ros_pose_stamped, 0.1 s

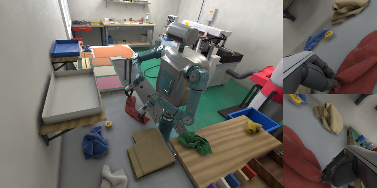R 382 -205 40, 0 0 -100, 99 -16 0, 0, tips 15 35 125, 21 49 125, 6 50 127. L 373 111 39, 0 0 -100, -98 -19 0, 0, tips 16 -38 125, 21 -53 126, 6 -51 126. Base. Camera 721 805 860, -34 -73 -59, -92 37 7
right_pose: {position: {x: 0.3820, y: -0.2052, z: 0.0397}, orientation: {x: -0.760, y: -0.650, z: -0.001, w: 0.000}}
right_gripper: {position: 0.0000}
right_thumb: {thumb_x: 0.0148, thumb_y: 0.0352, thumb_z: 0.1255}
right_index: {index_x: 0.0211, index_y: 0.0491, index_z: 0.1253}
right_middle: {middle_x: 0.0060, middle_y: 0.0502, middle_z: 0.1267}
left_pose: {position: {x: 0.3734, y: 0.1107, z: 0.0393}, orientation: {x: -0.772, y: 0.636, z: 0.001, w: 0.001}}
left_gripper: {position: 0.0000}
left_thumb: {thumb_x: 0.0159, thumb_y: -0.0378, thumb_z: 0.1255}
left_index: {index_x: 0.0214, index_y: -0.0526, index_z: 0.1261}
left_middle: {middle_x: 0.0058, middle_y: -0.0513, middle_z: 0.1257}
base: {forward: 0.0000, left: 0.0000, turn_left: 0.000}

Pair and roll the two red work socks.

right_pose: {position: {x: 0.3656, y: -0.2044, z: 0.0337}, orientation: {x: -0.760, y: -0.650, z: 0.000, w: 0.001}}
right_thumb: {thumb_x: 0.0195, thumb_y: 0.0722, thumb_z: 0.1075}
right_index: {index_x: 0.0184, index_y: 0.0269, index_z: 0.1138}
right_middle: {middle_x: 0.0049, middle_y: 0.0365, middle_z: 0.1191}
left_pose: {position: {x: 0.3576, y: 0.1107, z: 0.0333}, orientation: {x: -0.772, y: 0.636, z: 0.002, w: 0.000}}
left_gripper: {position: 0.0002}
left_thumb: {thumb_x: 0.0194, thumb_y: -0.0748, thumb_z: 0.1075}
left_index: {index_x: 0.0186, index_y: -0.0293, index_z: 0.1149}
left_middle: {middle_x: 0.0051, middle_y: -0.0396, middle_z: 0.1195}
base: {forward: -0.0001, left: -0.0001, turn_left: 0.000}
